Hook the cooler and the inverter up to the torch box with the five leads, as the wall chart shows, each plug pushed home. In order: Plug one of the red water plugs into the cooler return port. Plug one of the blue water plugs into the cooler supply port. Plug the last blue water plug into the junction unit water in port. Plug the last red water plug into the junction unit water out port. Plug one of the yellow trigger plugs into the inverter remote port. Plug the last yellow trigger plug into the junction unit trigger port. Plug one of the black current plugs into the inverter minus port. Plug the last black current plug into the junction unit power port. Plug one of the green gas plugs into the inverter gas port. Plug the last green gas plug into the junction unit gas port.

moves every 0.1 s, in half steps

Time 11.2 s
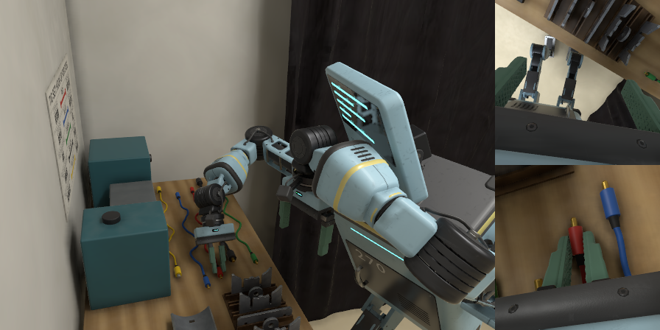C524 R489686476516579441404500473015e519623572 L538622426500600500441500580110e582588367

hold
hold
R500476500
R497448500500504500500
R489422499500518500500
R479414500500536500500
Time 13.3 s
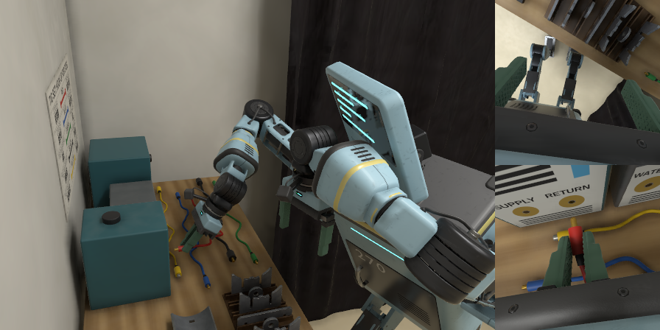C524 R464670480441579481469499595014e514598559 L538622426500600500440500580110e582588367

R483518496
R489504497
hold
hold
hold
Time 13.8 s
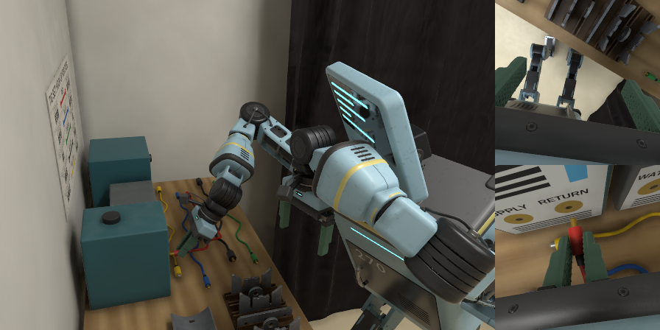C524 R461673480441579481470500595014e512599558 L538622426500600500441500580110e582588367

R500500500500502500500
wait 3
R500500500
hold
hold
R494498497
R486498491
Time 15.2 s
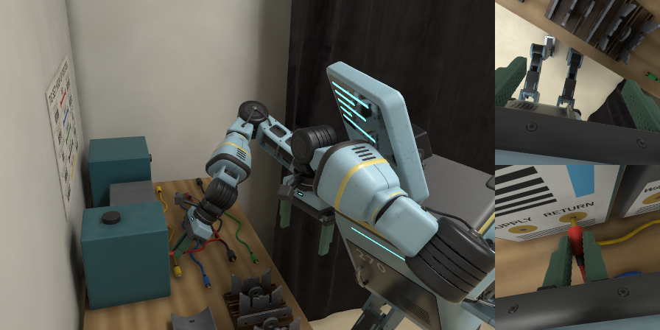C524 R458672478442579482470500595014e510597555 L539622427500600500441500580110e582588367

R461502489e488490478
R455500486498500504500e488494481
R465500491e493500490
R486500496e500504503
R499500501e504508510
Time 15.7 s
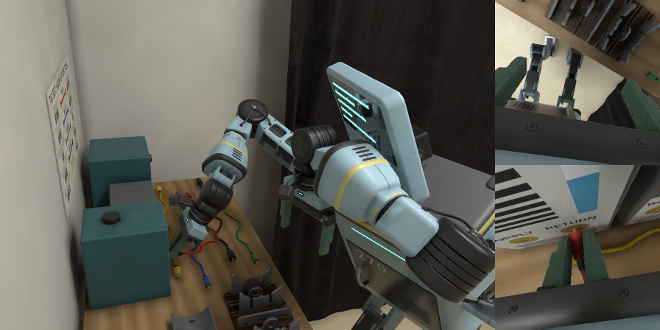C524 R455672477442580482470500596015e509596552 L539622427500600500441500580110e582589367

R503500500
hold
hold
R510500502
R521500505
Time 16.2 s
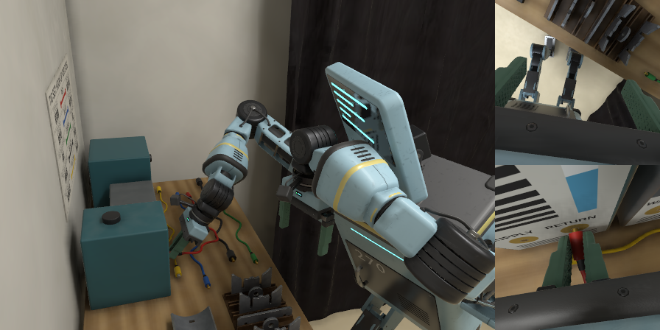C524 R455672477441579482470500595015e509597553 L538622426500600500440500580110e582588367

R529500509
R535500509
hold
hold
hold
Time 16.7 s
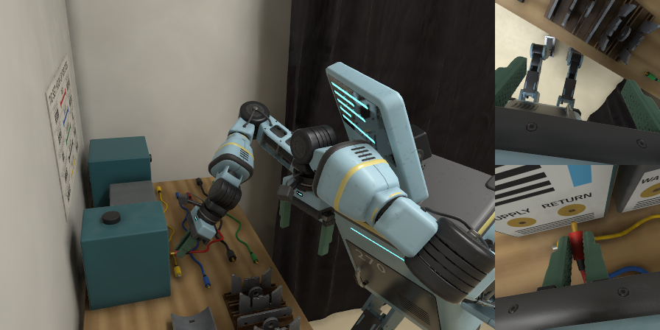C524 R460672479441579482470500595015e511598556 L538622426500600500441500580110e582588367

hold
R511510509
R520524517
R520538519
R516548515
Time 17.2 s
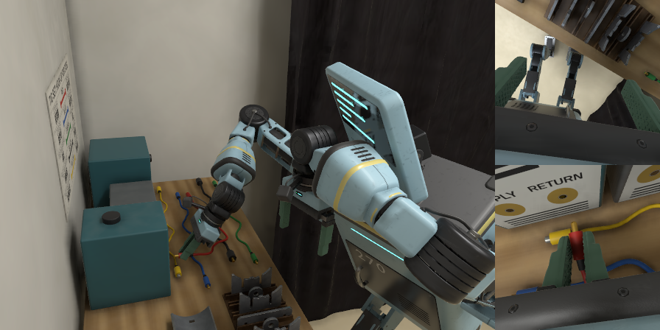C524 R463677481441579481470500595015e512603560 L538622426500600500441500580110e582588367

R511546509
R506536503500498500510e492518500
R500518500e494504497
Re497500497
hold
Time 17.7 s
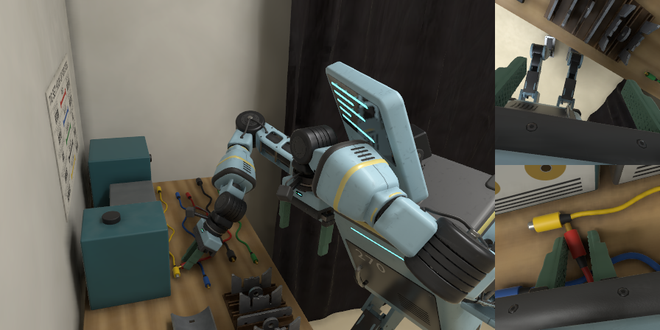C524 R464685482441579481469500595025e510607560 L538622426500600500441500580110e582588367

R501500501
R507500502
R511502503
R508502503
hold
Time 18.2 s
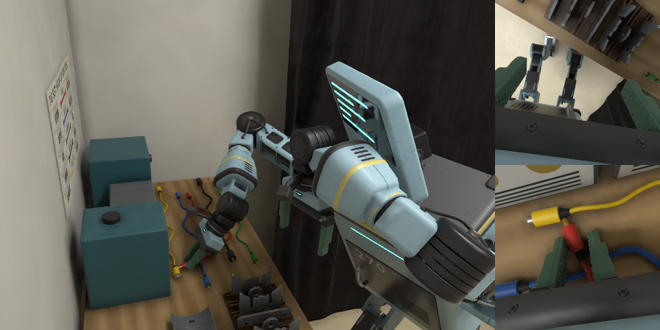C524 R466685483441579481469500595025e511608561 L538622426500600500441500580110e582588367

hold
R500500500501500499475
hold
hold
hold
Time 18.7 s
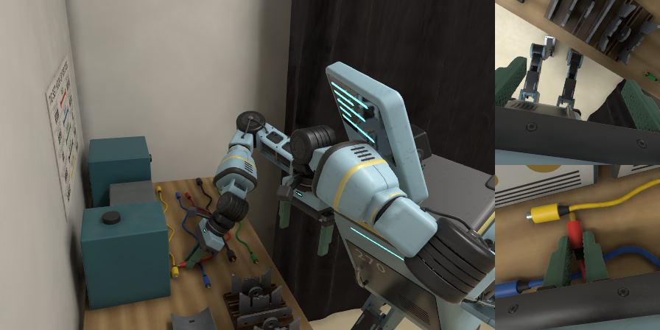C524 R466685483442579481469500595014e510607561 L538622426500600500440500580110e582588367

hold
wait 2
R500498500
R500478500
R500452500
R501420499e531444502
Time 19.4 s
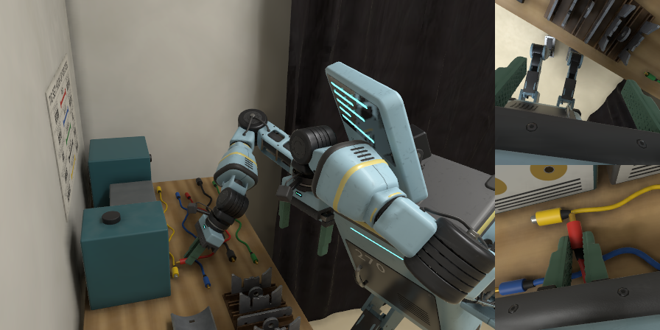C524 R466680483441579481469500595014e512605562 L538622426500600500441500580110e582588367

R503406497e537432499
R506432492e526452496
R506478489e503482492
R499518493e486504488
R489534494
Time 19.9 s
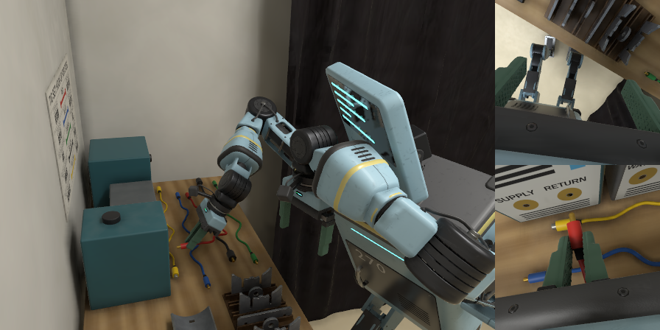C524 R467668481441579482469500595014e516595560 L538622426500600500440500580110e582588367

R486528494
R486510494
R492500497
hold
hold
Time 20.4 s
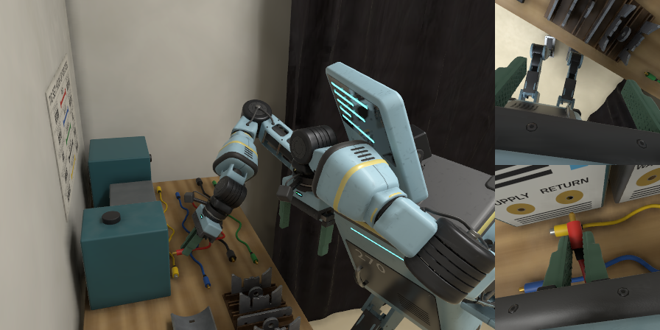C524 R464672480441579481469500595014e513597558 L538622426500600500441500580110e582588367

hold
R486500496497502503500
R475500493497504506500
R476500495
R483500496
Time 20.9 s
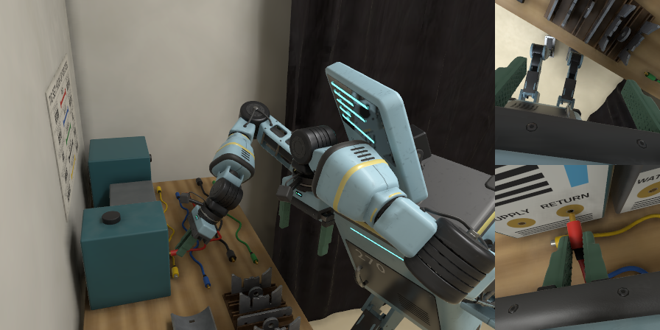C524 R460672479439577481471500596014e512598557 L538622426500600500440500580110e582588367

R489500497
R490502495
R478502493
R467500490
R471500491
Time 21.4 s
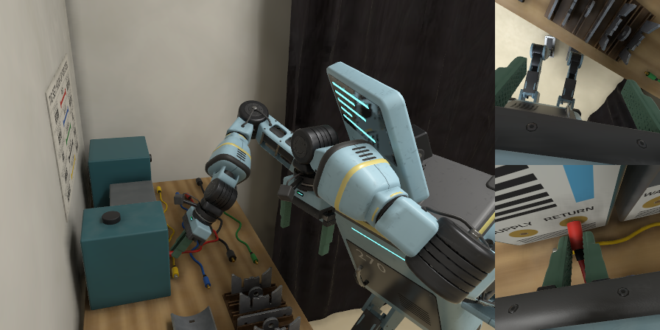C524 R457672478441578481471500596015e510597555 L539622427500600500441500580110e582588367

R480498496
R494498500
R504498504
R507498505
hold
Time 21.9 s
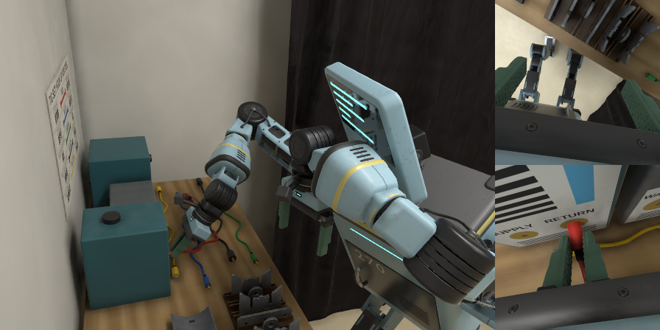C524 R457672478439577481470500595014e510598556 L538622426500600500440500580110e582588367

hold
R503498503500502500513
R501494501
R510476505e513482502
R520456504501496499509
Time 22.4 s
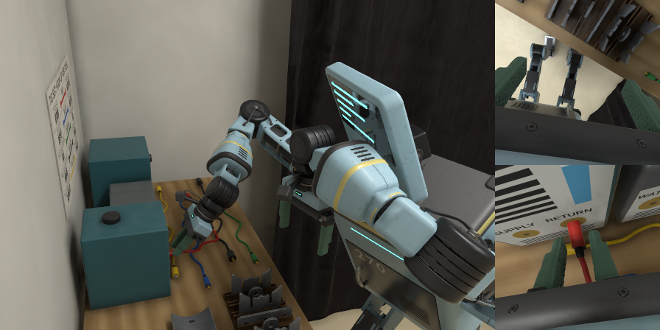C524 R458669478439577481471500596034e511597556 L538622427500600500441500580110e582588367

R535442500501480499500
R547440495500462497511e556492550
R544458490499448499500e552498542
R539482484499442499508
R536500481500440497500
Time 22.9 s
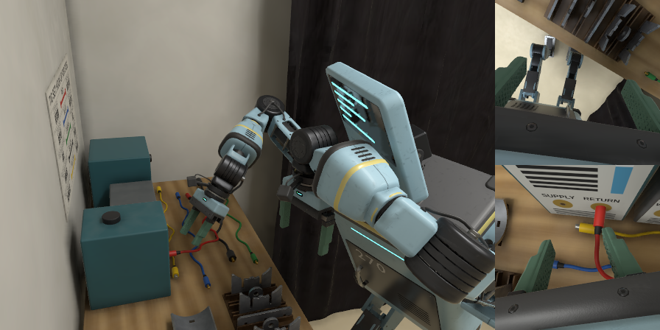C524 R469658476452578459435500576056e523595566 L538622427500600500441499580110e582588367

R536506481500438497500
R539512484499438499500
R540516485500438500500
R540520485500438500500
R536522486500442500503
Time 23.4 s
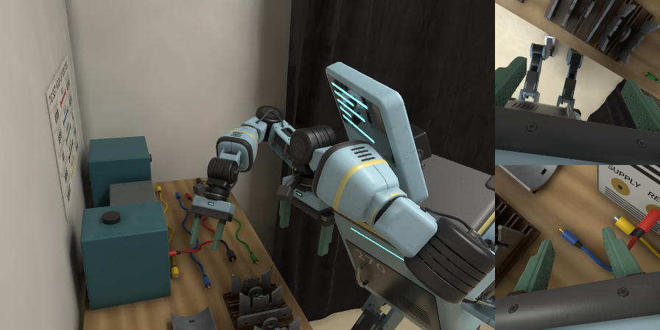C524 R479662472481578441405500531056e524605572 L538622426500600500441500580110e582588367

R529518490500454500500
R520512495500468500500
R511506498500482500500
R504502499
hold
hold
